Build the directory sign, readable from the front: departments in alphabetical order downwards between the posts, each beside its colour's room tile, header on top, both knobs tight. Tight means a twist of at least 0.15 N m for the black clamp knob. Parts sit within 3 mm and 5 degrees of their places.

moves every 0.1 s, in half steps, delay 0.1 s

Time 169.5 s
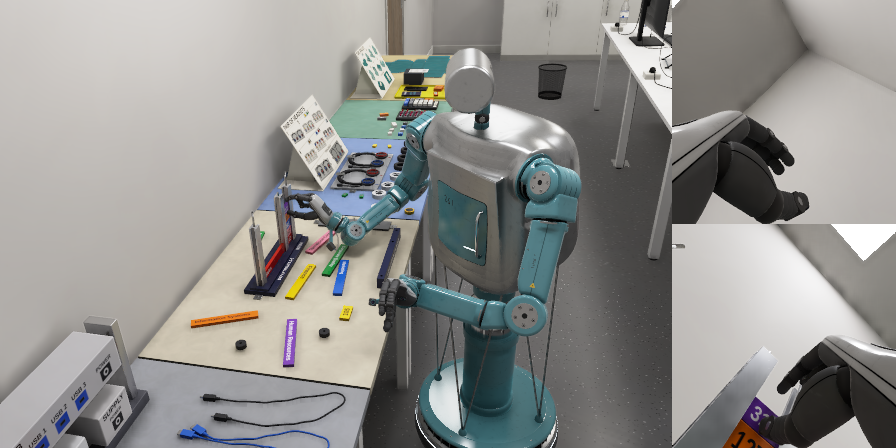C528 R456708682403504525495400499020t514523625i515570626m507545562e556710715 L520694510474517405506598517032t514477625i521430625m504430625e601713531

R557482486m500499506
R555484485m500500506
R533492492t500501500m500500503
Rm500500502
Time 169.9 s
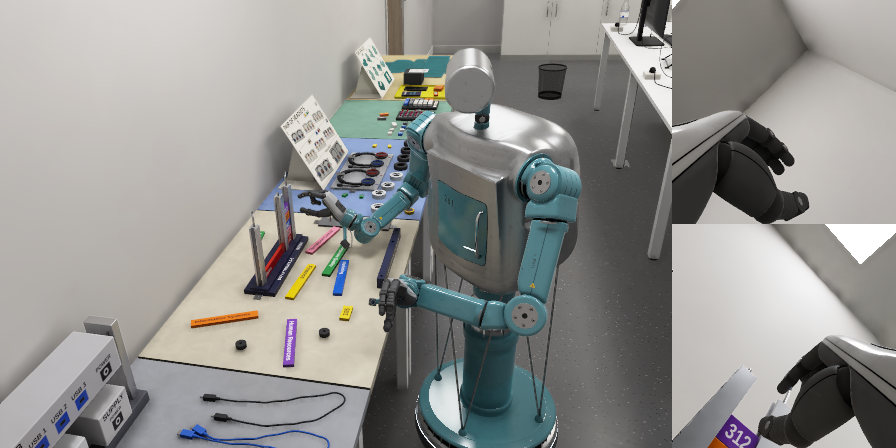C528 R467705679403505525495400499019t515523625i515570626m507544569e563709717 L520694510474517405506598517032t514477625i521430625m504430625e601713531

R500500500m500500502
Rm500500502
R499500497t500498500i500502500m500500502
R501504492493498497500t500497500i500503500m500500502
R502508484483494493500m500500502
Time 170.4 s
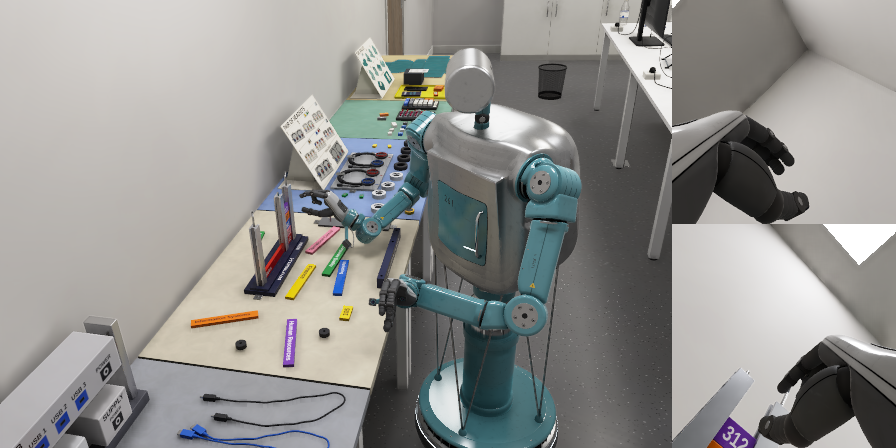C528 R467705679403504525495400499020t515523625i515571626m507544571e564708717 L520694510474517405506598517032t514477625i521430625m504430625e601713531

R506510474473490492500
R506512468468490489500m500500502
R506516464467488487500
R505516461467486487500
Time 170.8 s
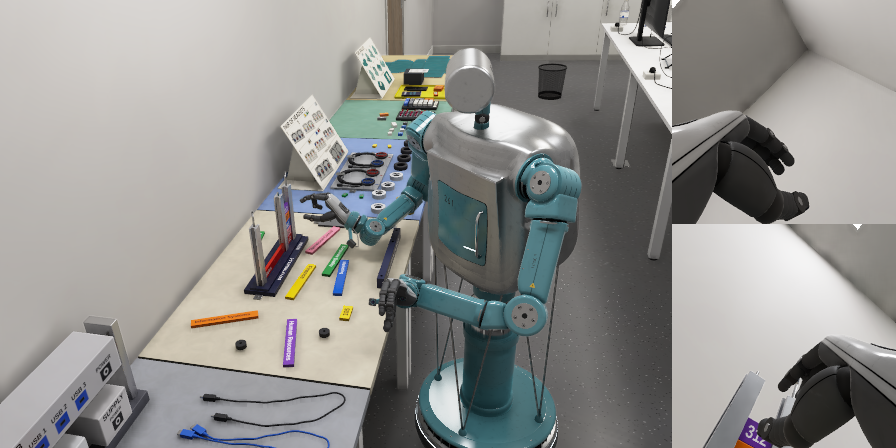C528 R468708672403516517487403518023t515521625i515573626m507544574e566711714 L520694510474517405506598517032t514477625i521430625m504430625e601713531

R505516459467486485500
R507518455468486483500
R508518454468486483500e504510484
R509518450468484483500
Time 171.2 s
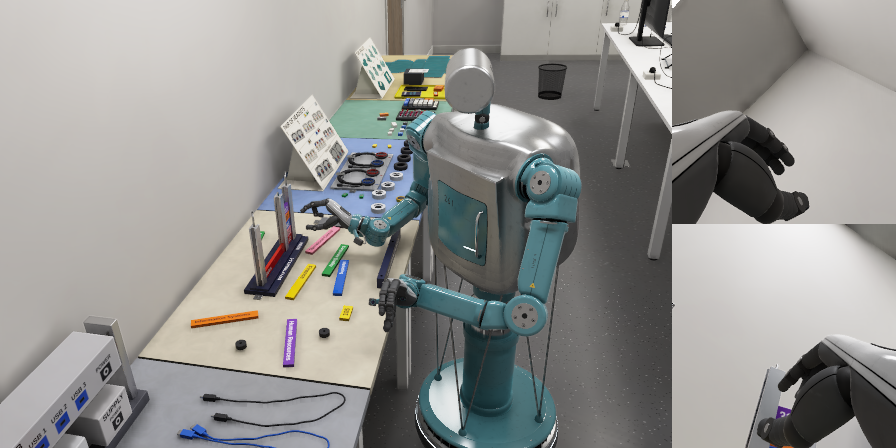C528 R470712663404529501474412539023t515521625i515573626m507544574e568714709 L520694510474517405506598517032t514477625i521430625m504430625e601713531

R510518448471482482500
R511520446473482481500
R512520442473482481500
R512520438474482479500
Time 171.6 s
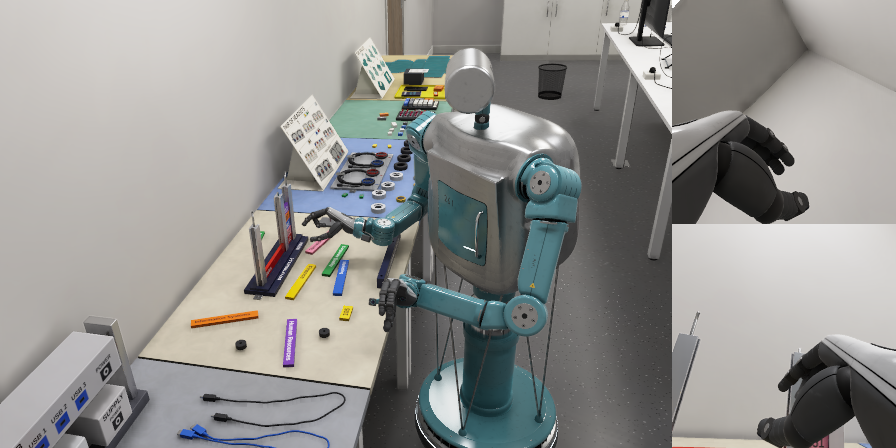C528 R472717651410540482457427552023t515521625i515573626m507544574e569716705 L520694510474517405506598517032t514477625i521430625m504430625e601713531

R514520437475480477500
R516520433477478476500
R519522430480478475500e493508484
R520522428482478474500e488508482
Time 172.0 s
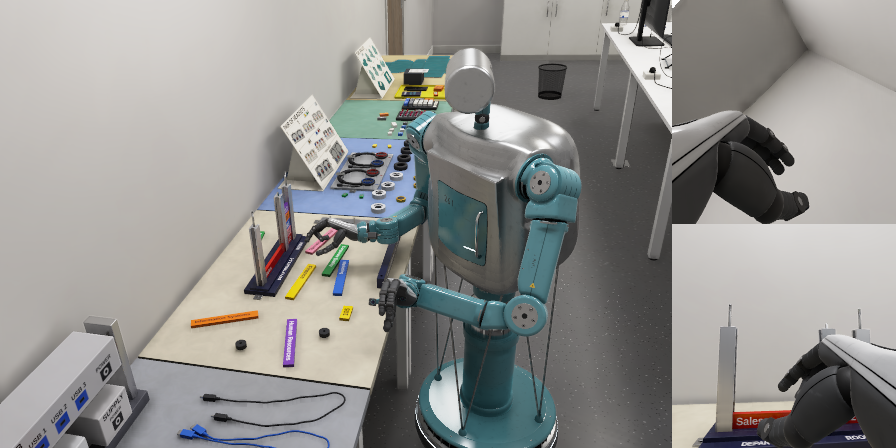C528 R476722636422549462438446556023t515521625i515573626m507544574e570718701 L520694510474517405506598517032t514477625i521430625m504430625e601713531

R523522425485478473500e487508480
R526522424488476471500
R528522423492476471500
R531522422495476470500
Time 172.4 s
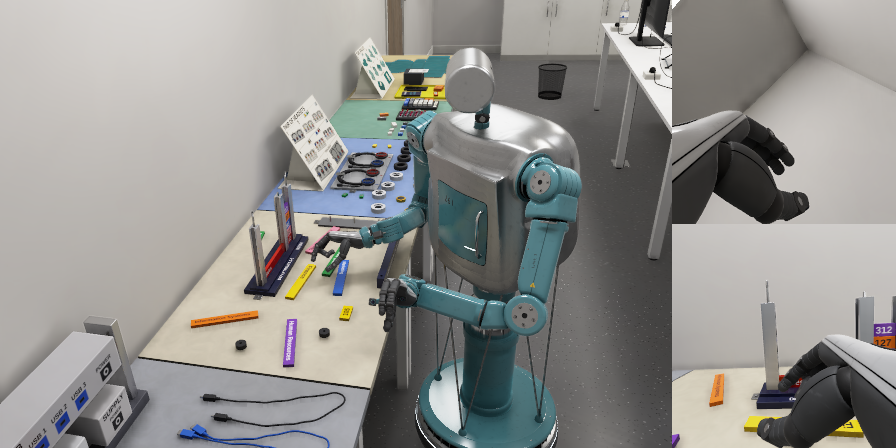C528 R482727619441559445420466549023t515521625i515573626m507544574e567720696 L520694510474517405506598517032t514477625i521430625m504430625e601712531

R533522421499476470500e470512467
R535524421504476469500e465512463
R539524423508476469500e466510454
R540524426510478469500e458508453
